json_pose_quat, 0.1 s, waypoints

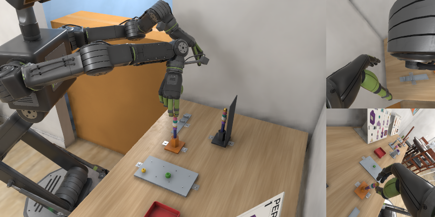R 582 -111 950, 1 -1 -100, -8 -100 1, 15, tips 14 32 124, 24 61 125, 6 62 125, -10 43 56, -22 42 51. L 597 109 1046, 0 0 -100, -100 0 0, 96, tips 15 12 123, 21 -106 124, 4 -106 125, -13 -107 122, -28 -104 102. Base. Camera 660 -936 1515, -12 82 -56, 99 14 -1
{"right": {"position": [0.582, -0.111, 0.950], "rotation": [0.004, 0.999, -0.042, 0.004], "gripper": 0.015, "thumb": [0.014, 0.032, 0.124], "index": [0.024, 0.061, 0.125], "middle": [0.006, 0.062, 0.125], "ring": [-0.010, 0.043, 0.056], "little": [-0.022, 0.042, 0.051]}, "left": {"position": [0.597, 0.109, 1.046], "rotation": [0.001, 0.707, -0.707, -0.001], "gripper": 0.096, "thumb": [0.015, 0.012, 0.123], "index": [0.021, -0.106, 0.124], "middle": [0.004, -0.106, 0.125], "ring": [-0.013, -0.107, 0.122], "little": [-0.028, -0.104, 0.102]}, "base": [0.000, 0.000, 0.000]}

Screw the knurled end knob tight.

{"right": {"position": [0.581, -0.112, 0.953], "rotation": [0.004, 1.000, 0.010, 0.004], "gripper": 0.016, "thumb": [0.015, 0.031, 0.124], "index": [0.024, 0.062, 0.125], "middle": [0.006, 0.063, 0.125], "ring": [-0.010, 0.041, 0.060], "little": [-0.021, 0.039, 0.057]}, "left": {"rotation": [0.000, 0.707, -0.707, -0.001]}}
